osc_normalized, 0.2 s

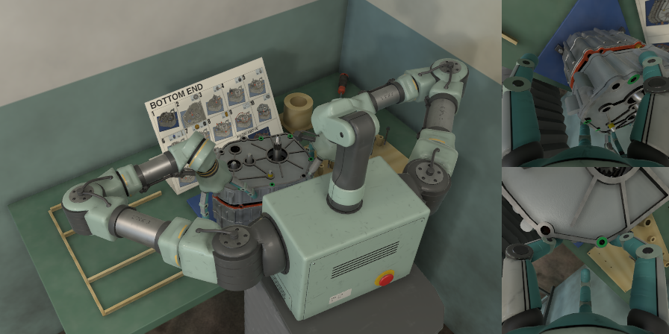R 380 -179 180, 22 10 -97, 47 -88 2, 78, tips 0 -47 147, 41 24 147, -40 24 146. L 423 87 161, 16 -35 -92, 98 -8 20, 142, tips 0 88 144, 71 -41 147, -70 -42 147. Base. Camera -555 472 1295, 64 -30 -70, -42 -91 0

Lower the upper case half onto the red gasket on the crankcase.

[0.004, -0.006, -0.011, 0.002, 0.022, 0.007, -0.25, 0.000, 0.007, -0.007, 0.000, 0.000, 0.000, 0.000, 0.000, 0.000, 0.001, -0.003, -0.009, -0.005, 0.017, -0.002, -0.93, 0.000, 0.000, 0.000, 0.000, 0.000, 0.000, -0.008, -0.002, 0.002, 0.000, 0.000, 0.000]
